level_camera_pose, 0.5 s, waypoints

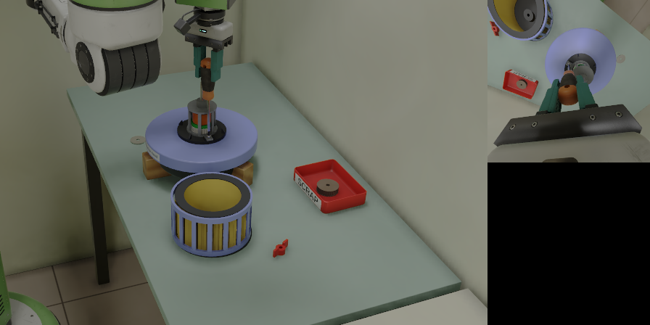R -57 717 1486, -1 100 -4, -88 1 47, 31. Base. Camera 998, 2 54 84, 100 -3 0
R486679622499600496412501547031 B500500500

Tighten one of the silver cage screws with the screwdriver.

R486680622497600500508500600021
